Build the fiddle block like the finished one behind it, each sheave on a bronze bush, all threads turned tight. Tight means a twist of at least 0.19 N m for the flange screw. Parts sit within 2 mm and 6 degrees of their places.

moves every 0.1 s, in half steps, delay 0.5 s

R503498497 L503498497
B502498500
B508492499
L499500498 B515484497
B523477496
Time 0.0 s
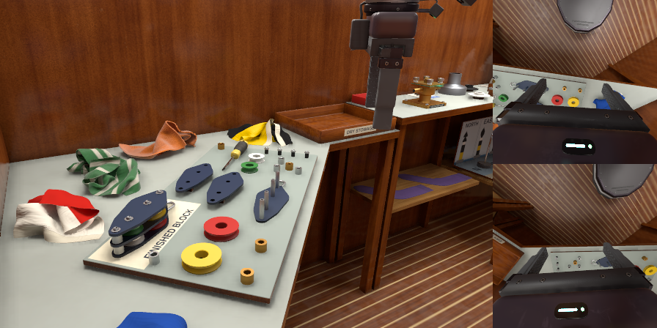C522 R583538474500600500478500402110e654450451 L545534373500600500478500402110e584436306

B530470495
B535464494
B539459493
B543456492
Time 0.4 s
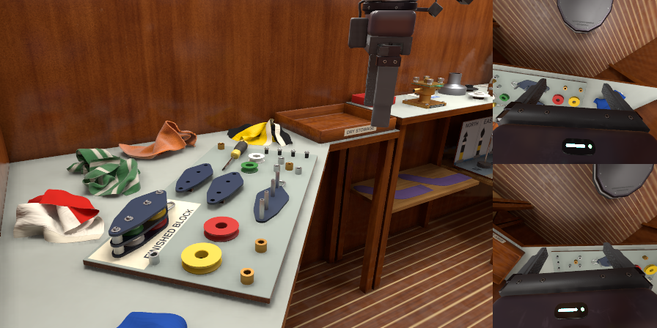C522 R582537477500600500478500403110e651450455 L543533376500600500478500402110e582436310

B545454492
B545453492
B544454492
B543456492
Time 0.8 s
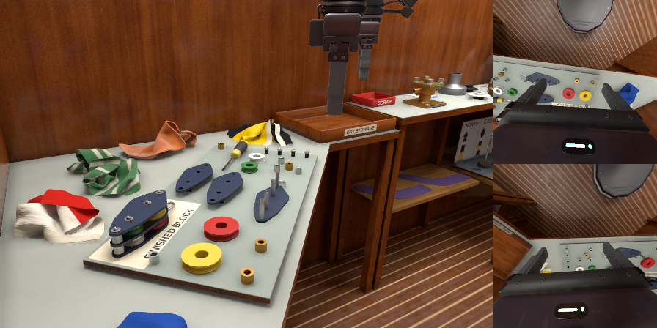C522 R572538498500600500476500403110e642450473 L532534398500600500476500403110e570436330

B540460493
B536464493
R502496493 B530469494
B524475496
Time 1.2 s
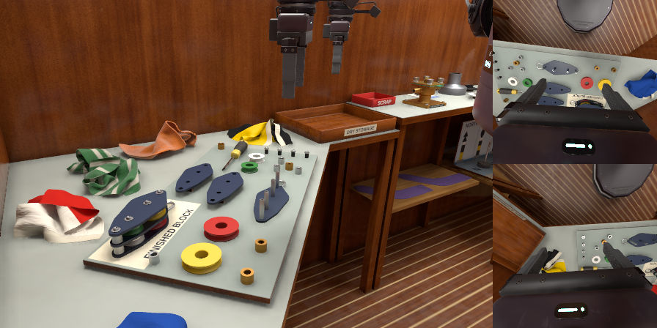C522 R561538525500600500474500404110e631450498 L518534426500600500474500404110e555436356

B517482497
B509490498
hold
hold
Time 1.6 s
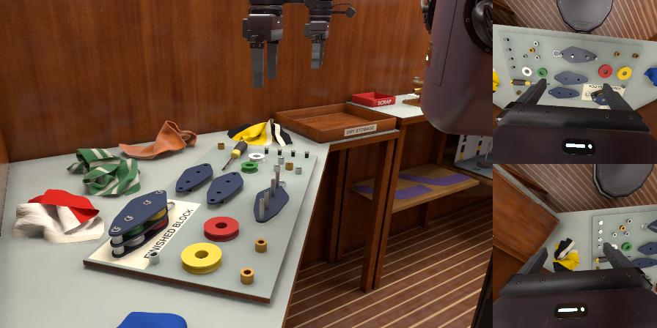C522 R553538546500600500471500404110e622450518 L508534448500600500472500404110e543435377

hold
hold
hold
hold
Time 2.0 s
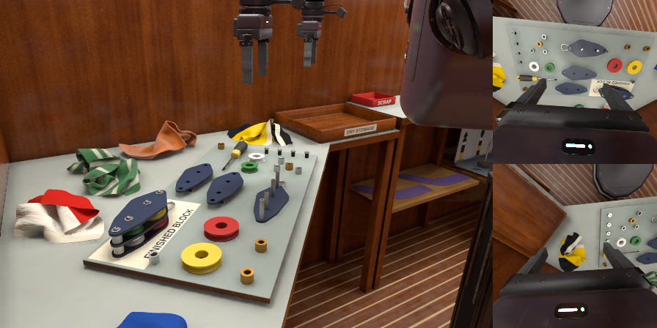C522 R551538553500600500471500404110e620450524 L505534455500600500471500404110e540435384

hold
hold
hold
hold
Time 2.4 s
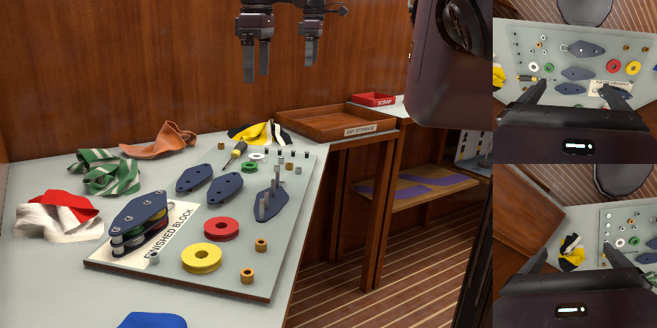C522 R551538552500600500471500404110e620450524 L505534455500600500471500404110e540436384

hold
L502500499500498500500
L500500497500494500500
L501500494502488499500
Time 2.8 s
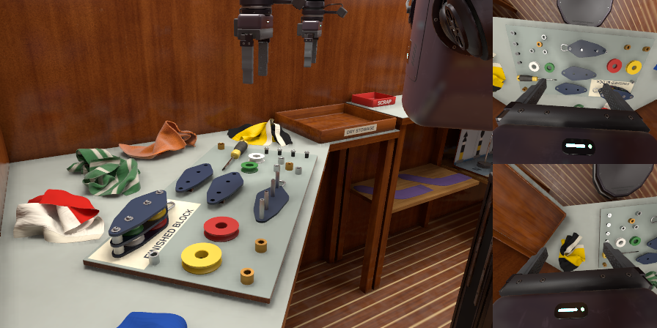C522 R551538552500600500471500404110e620450524 L505534455500600500471500404110e540436384

L499500493502482499500
L500502490502478499500
L500502490503472500500
L497504490503468500500e492504496
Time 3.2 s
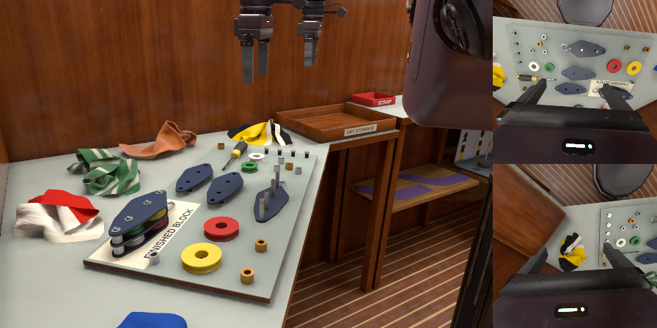C522 R551538552500600500471500404110e620450524 L505534455500600500473500404110e540436384

L497504490502464499500e492504496
L497504487502458499500e485506491
L496504485503452497500e481506487
L495506484503448497500e481508487
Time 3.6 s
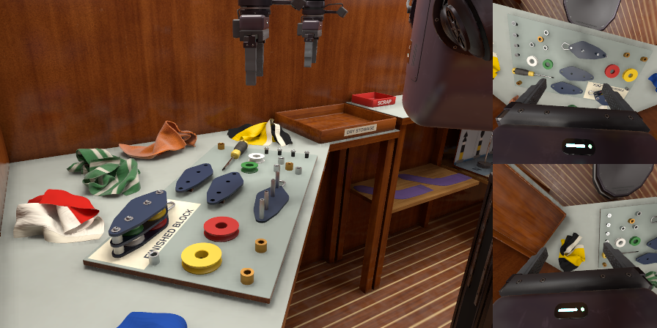C522 R551538552500600500471500404110e620450524 L505535453501600501490501400110e537436382

L495508481502446496500e480510485
L495508481502442496500e479510484
L494508479500436497500e479510484
L495508478502434496500e478512482
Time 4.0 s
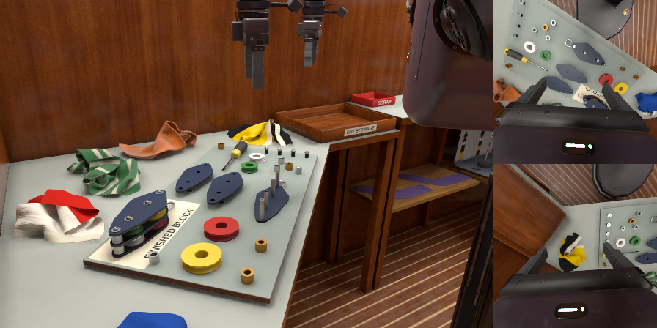C522 R551538552500600500471500404110e620450524 L504536451501600503522503403110e535437379

L495508478502432496500e478512479
L494510474501428494500e476514480
L493512472501426494500e475516479
L493512472499424496500e477516478
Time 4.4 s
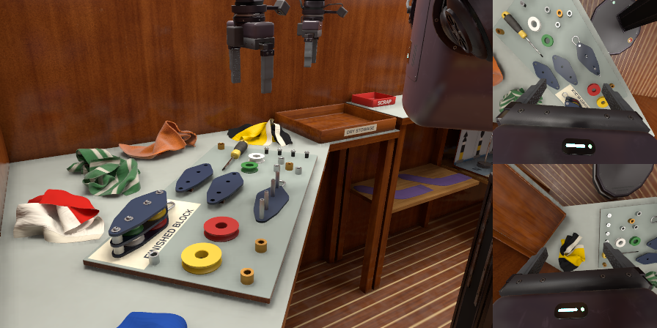C522 R551538552500600500471500404110e620450524 L502538447502600505563502422110e530439375

L494514471499422496500e477518478
L494514471501420494500e477518475
L495514468499418493500e479518474
L495512465498418494500e480520475
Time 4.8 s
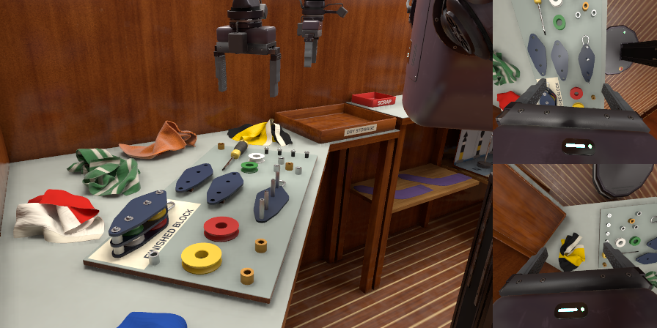C522 R551538552500600500471500404110e620450524 L500540443503600507594500467110e525441368

L495514465498420494500e481522474
L495514465498420494500e481522474
L497516464498420494500e483522475
L497514464498420494500
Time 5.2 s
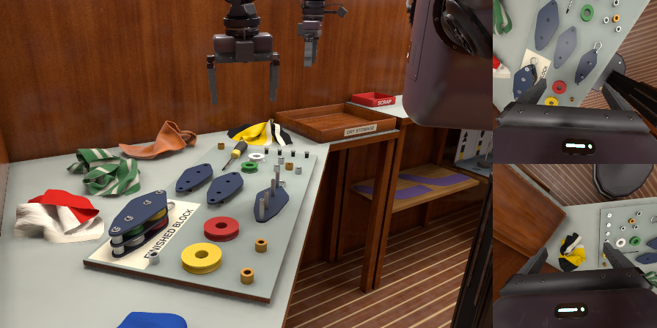C522 R551538552500600500471500404110e620450524 L498544437503600508596495528110e521445362

L497514464496422495500
L498514463496424495500
L499516464496424495500
L499514464496426495500
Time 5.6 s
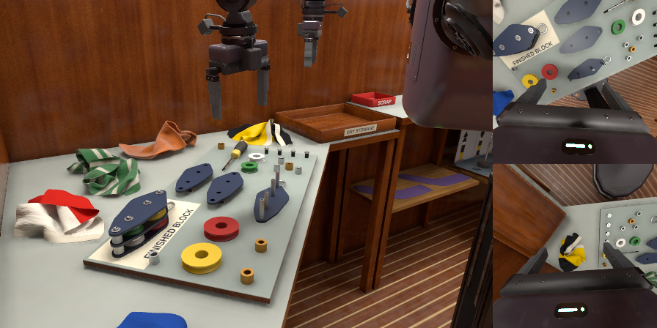C522 R551538552500600500471500404110e620450524 L497547429502600508562492578110e517449355

L499514464497430497500
L499512464496434498500
L501512466496436498500
L500510469496440498500
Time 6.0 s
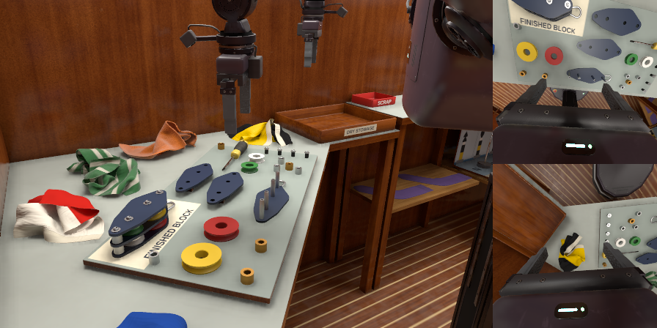C522 R551538552500600500471500404110e620450524 L496551422502600507506493600110e514455348

L502512470496444498500
L502512470496446498500
L501508473497450500500
L503508475497456500500
